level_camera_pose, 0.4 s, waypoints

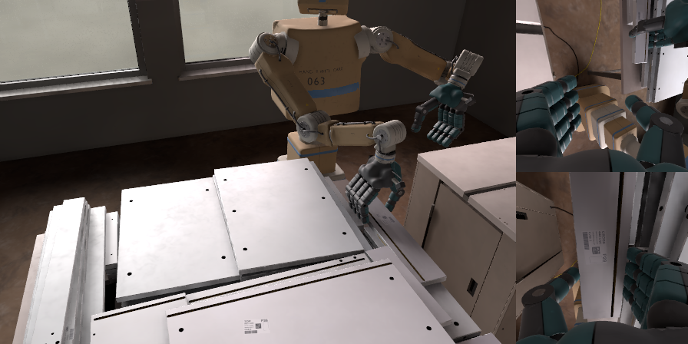R 372 853 1115, -4 100 -4, -96 -5 -26, 84, tips 0 -55 180, 43 54 183, 14 54 183, -14 54 183, -43 54 183. L 610 712 1377, -43 86 -27, -86 -48 -18, 90, tips 0 59 180, 43 -56 184, 14 -56 184, -14 -56 184, -43 -56 184. Camera 1683, -1 54 84, 100 1 0
R593713529496600496404495474084t500500500i500500500m500500500r500500500l500500500 L653678594457586473414452482090t500500500i500500500m500500500r500500500l500500500

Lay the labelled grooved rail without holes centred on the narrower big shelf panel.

R592713533495600498404494474069t500526496i500488499m500488499r500488499l500488499 L652678594457586473414452482090i500499500r500501500l500501500
